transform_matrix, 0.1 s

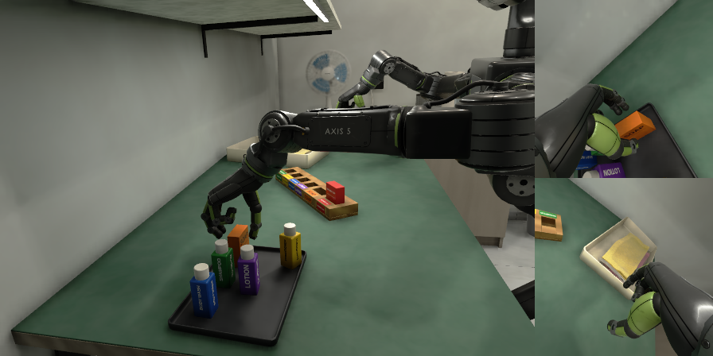R 443 -285 149, 1 0 -100, 100 1 1, 41, tips 15 8 124, 15 85 125, 6 44 75, -10 40 66, -21 39 59. L 535 458 70, 0 0 -100, -100 -8 0, 50, tips 15 -14 124, 24 -79 125, 6 -79 125, -10 -40 66, -22 -39 60. Base. Camera 237 1017 382, 36 -88 -32, -93 -36 -5
right matrix: -0.007 1.000 0.009 0.443 1.000 0.007 -0.002 -0.285 -0.002 0.009 -1.000 0.149; gripper: 0.041; thumb: 0.015 0.008 0.124; index: 0.015 0.085 0.125; middle: 0.006 0.044 0.075; ring: -0.010 0.040 0.066; little: -0.021 0.039 0.059
left matrix: 0.082 -0.997 0.004 0.535 -0.997 -0.082 -0.002 0.458 0.002 -0.004 -1.000 0.070; gripper: 0.050; thumb: 0.015 -0.014 0.124; index: 0.024 -0.079 0.125; middle: 0.006 -0.079 0.125; ring: -0.010 -0.040 0.066; little: -0.022 -0.039 0.060
base: 0.000 0.000 0.000

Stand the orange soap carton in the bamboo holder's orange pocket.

right matrix: -0.007 1.000 0.009 0.443 1.000 0.007 0.000 -0.285 0.000 0.009 -1.000 0.149; middle: 0.006 0.043 0.074; ring: -0.010 0.040 0.065
left matrix: 0.082 -0.997 0.005 0.535 -0.997 -0.082 -0.002 0.458 0.003 -0.005 -1.000 0.056; gripper: 0.043; thumb: 0.015 -0.018 0.124; index: 0.024 -0.074 0.125; middle: 0.006 -0.074 0.125; ring: -0.010 -0.040 0.065; little: -0.021 -0.039 0.060
